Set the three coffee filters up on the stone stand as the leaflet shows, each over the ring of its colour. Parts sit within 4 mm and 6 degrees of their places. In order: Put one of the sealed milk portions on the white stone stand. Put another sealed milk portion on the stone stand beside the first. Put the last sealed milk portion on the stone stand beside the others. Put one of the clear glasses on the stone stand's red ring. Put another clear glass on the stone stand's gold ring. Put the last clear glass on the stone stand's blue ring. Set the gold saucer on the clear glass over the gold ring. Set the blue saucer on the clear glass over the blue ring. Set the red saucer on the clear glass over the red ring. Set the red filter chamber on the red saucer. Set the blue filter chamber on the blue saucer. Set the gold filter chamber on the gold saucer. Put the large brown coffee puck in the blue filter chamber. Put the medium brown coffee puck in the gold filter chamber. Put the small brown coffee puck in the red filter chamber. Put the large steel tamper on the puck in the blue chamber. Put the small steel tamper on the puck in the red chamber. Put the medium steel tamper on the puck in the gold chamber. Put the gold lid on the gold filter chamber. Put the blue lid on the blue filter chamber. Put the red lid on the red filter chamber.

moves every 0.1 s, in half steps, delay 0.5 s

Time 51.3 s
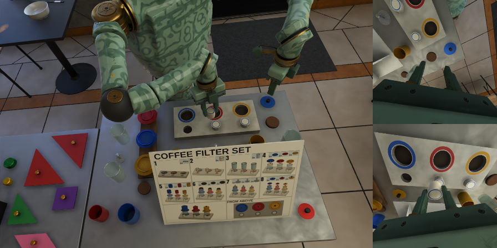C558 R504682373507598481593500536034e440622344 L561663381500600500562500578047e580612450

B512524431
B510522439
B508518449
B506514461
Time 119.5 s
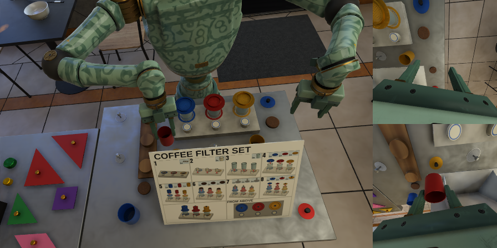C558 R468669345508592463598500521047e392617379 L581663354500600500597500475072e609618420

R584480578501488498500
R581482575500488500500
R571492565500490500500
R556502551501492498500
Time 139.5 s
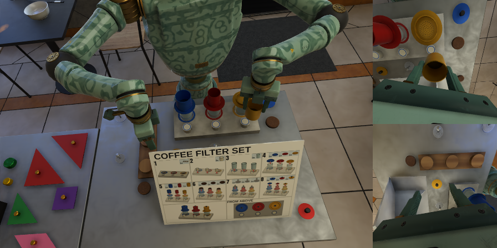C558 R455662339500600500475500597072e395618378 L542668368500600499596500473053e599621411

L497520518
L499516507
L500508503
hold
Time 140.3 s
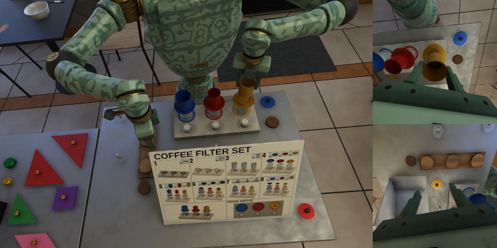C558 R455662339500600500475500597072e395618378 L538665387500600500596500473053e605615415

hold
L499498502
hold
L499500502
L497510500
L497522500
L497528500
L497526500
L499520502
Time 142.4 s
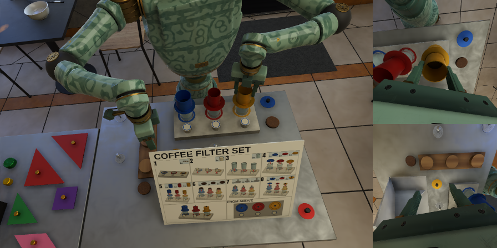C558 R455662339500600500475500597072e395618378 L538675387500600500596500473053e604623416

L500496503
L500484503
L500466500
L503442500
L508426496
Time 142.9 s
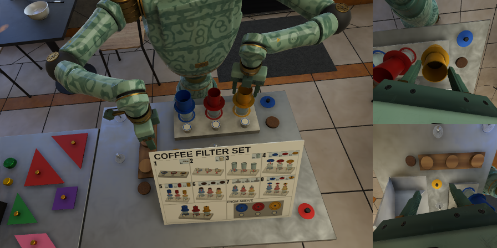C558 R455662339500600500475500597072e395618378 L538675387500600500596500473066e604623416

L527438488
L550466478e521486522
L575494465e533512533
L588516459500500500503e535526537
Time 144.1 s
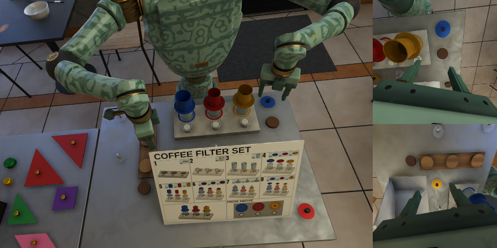C558 R455662339500600500475500597072e395618378 L561671377500600500596501473069e613621425

L500526500
L497510500
hold
L499500502
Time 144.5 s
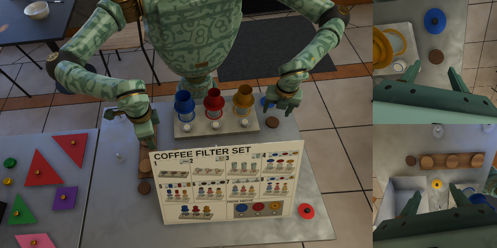C558 R455662339500600500475500597072e395618378 L568692374500600501596500473069e613634429

hold
hold
hold
L500508500
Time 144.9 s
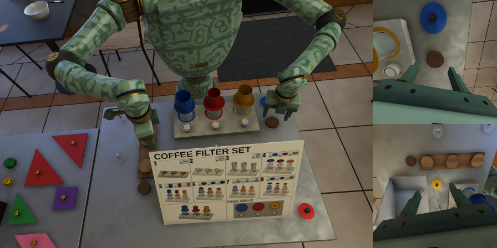C558 R455662339500600500475500597072e395618378 L568697373500600500596500473069e612638430

L500520503
L500534503
L502544504
L500538503
L500526503500500500491
L500514500
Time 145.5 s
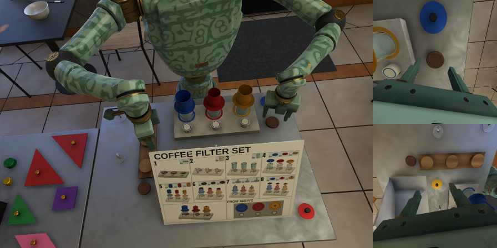C558 R455662339500600500475500597072e395618378 L568698373500600500596500473069e612638430

hold
hold
hold
hold
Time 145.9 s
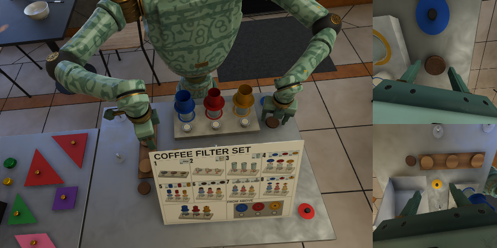C558 R455662339500600500475500597072e395618378 L568706374500600500596500473069e611642431

L500500500500500500487
hold
hold
hold
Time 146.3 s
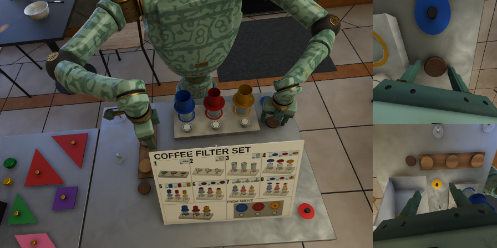C558 R455662339500600500475500597072e395618378 L568708374500600500596500473069e611643431

L500500503500500500493
L500500503500500500504
hold
L500500500
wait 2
L500484500
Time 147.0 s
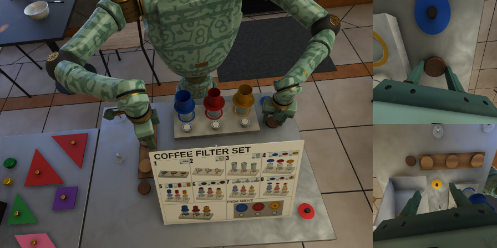C558 R455662339500600500475500597072e395618378 L568708374500600500596500473052e611643431

L497466500
L488436503
L476414504
L464400505
L455394506
L453392509
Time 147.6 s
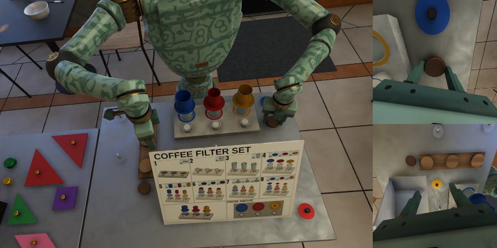C558 R455662339500600500475500597072e395618378 L568707374500600500596500473053e611642431

L453394509
L447398510e478438463
L440408509
L423432511
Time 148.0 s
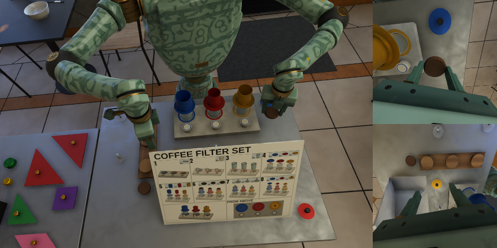C558 R455662339500600500475500597072e395618378 L563688374500600499596500473053e612634428

L403456514
L391472517
L388478517e425476447
L387482519e415478449
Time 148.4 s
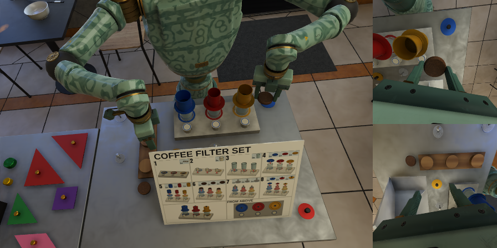C558 R455662339500600500475500597072e395618378 L552666376500600499596500473053e610620421

L385484517e409478454
L385486517e404480461
L385490517e399484467
L385492517e398488474
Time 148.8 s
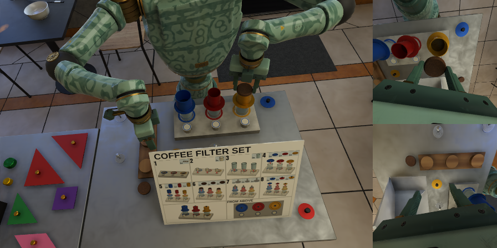C558 R455662339500600500476500597072e395618378 L532657378500600500596500473053e598610410

L388496517499500502500e398490481
L401504517e410500488
L422514513e426510494
L451524508
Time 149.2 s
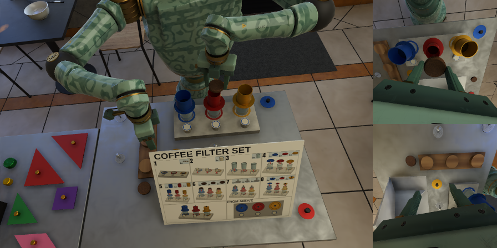C558 R455662339500600500475500597072e395618378 L510654381501600500596500473053e579605400

L478528503
L494520501
L500508500
L500502500
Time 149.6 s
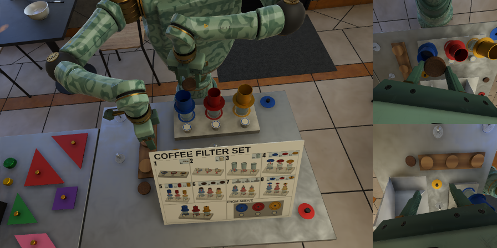C558 R455662339500600500476500597072e395618378 L487654384501600500596499473053e558603396

hold
hold
L502500501
hold
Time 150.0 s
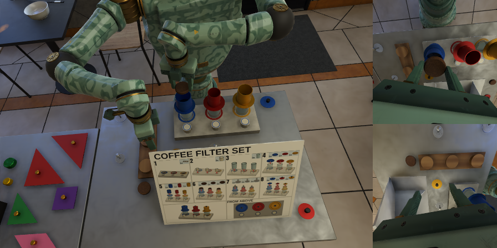C558 R455662339500600500475500597072e395618378 L481659385500600500596500473053e552607395

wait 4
L502500501
hold
hold
hold
L498512499
L495524496
L495530496
L498528499
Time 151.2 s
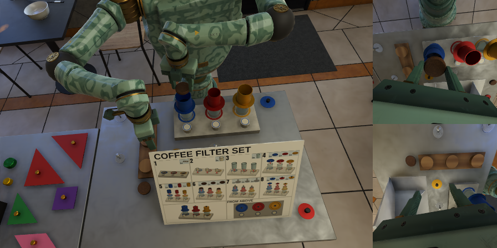C558 R455662339500600500475500597072e395618378 L481660385500600500596500473053e552607395

L500522500
L500514500
L500512503
L500512503
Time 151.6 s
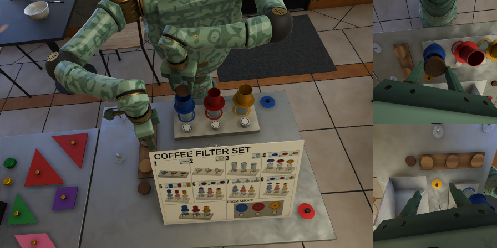C558 R455662339500600500475500597072e395618378 L480663384500600500596500473053e552609395

L500508500
L500502500
hold
hold
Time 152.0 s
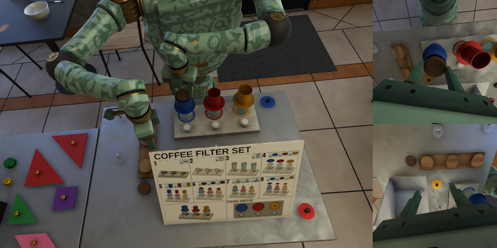C558 R455662339500600500475500597072e395618378 L480667384500600500596500473053e552612395

R494502501500494500500 L502498501500500500513
R486504499500488500497 L502496501
R471510498500480500500 L502486501
R461516495500472500500 L506472499e507486501
R458520492500466500500 L523458493e520478500
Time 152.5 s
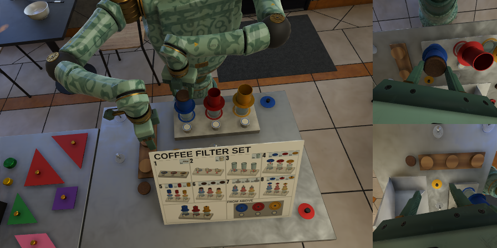C558 R455662339500600500475500597072e395618378 L480669384500600500596500473053e552614395

R457520490500464500495 L543452488
R461522488499462502500 L545464487
R465522486499462502500 L536480490
R468524483500462500500 L519492495
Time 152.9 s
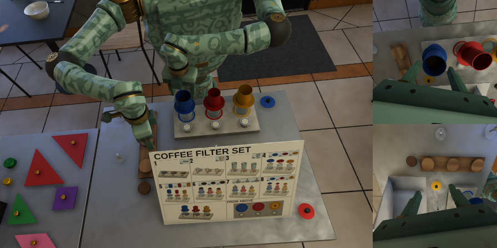C558 R452663338500600500468500595069e393619379 L480668384500600500596500473066e552613395

R472524481500462500500 L506496499
R477526477500462500500
R483526477500462500500
R487526475498462499500
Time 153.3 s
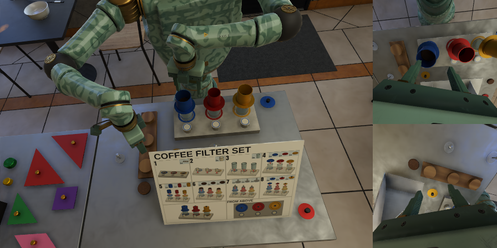C558 R444668336500600500444500583064e389623382 L487659382500600500596500473066e558608395

R489528471497462500500
R493528469499462502500
R497528468500462500500
R503530464498462499500
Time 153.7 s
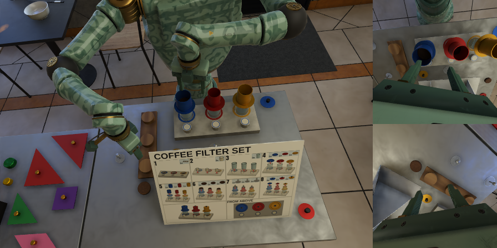C558 R438673332500600501423500564064e388627384 L490658381500600500596500473066e561607395

R507530462497462500500
R511530460497462500500
R515532458499464502500
R518538461499468502500
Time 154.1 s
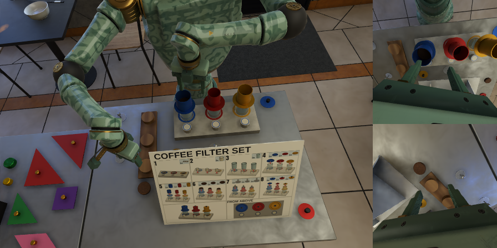C558 R435679325500600501408500540064e391632382 L490658381500600500596500473066e560607395

R516540467498474499500
R510538480498482499500
R505532491
R502518497497498500500
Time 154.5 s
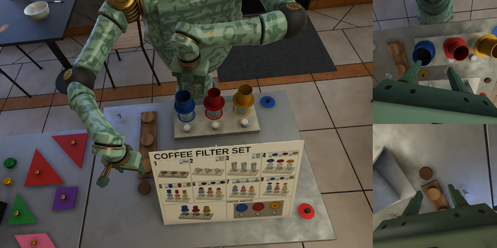C558 R436686317500600500401500513064e399636379 L490658381500600500596500473066e560607395

R501506498
R500500500
hold
R500500500
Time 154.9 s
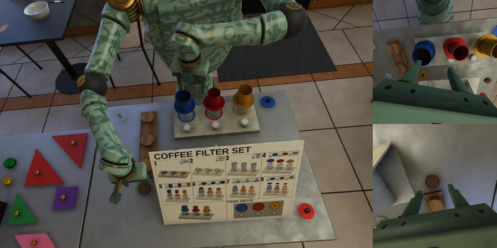C558 R439694311500600501400500494064e409639376 L490658381500600500596500473066e560607395

hold
hold
hold
R505508504
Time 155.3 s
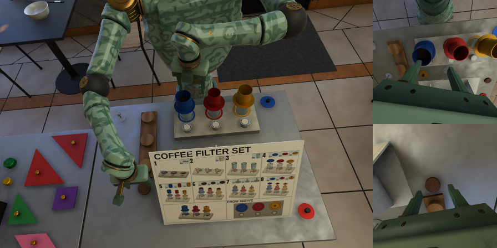C558 R440697310500600500400500493064e410641376 L490658381500600500596500473066e560607395

R509518502
R509534502
R509542502
R503538502
R502526501500500500490
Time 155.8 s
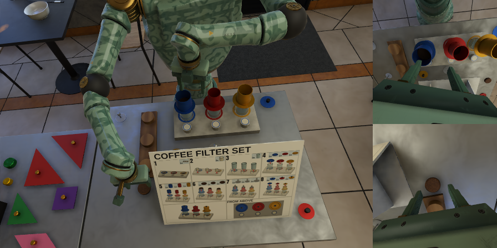C558 R440697310500600500400500493064e410641376 L490658381500600500596500473066e560607395

R502514501
R502506501
hold
hold
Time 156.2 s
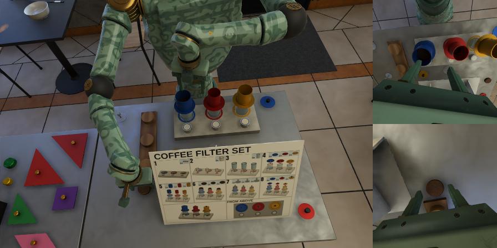C558 R442705310500600500400500493064e412643376 L490658381500600500596500473066e560607395

R499498502499500502487
hold
hold
hold
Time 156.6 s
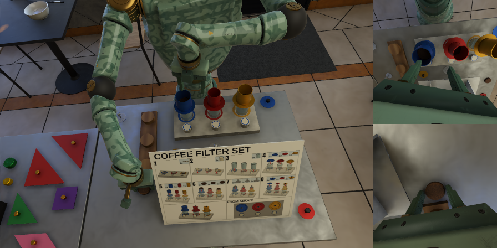C558 R442708310500600500400500493054e414645377 L490658381500600500596500473066e560607395

R500498500500500500493
R500498500500500500504
hold
hold
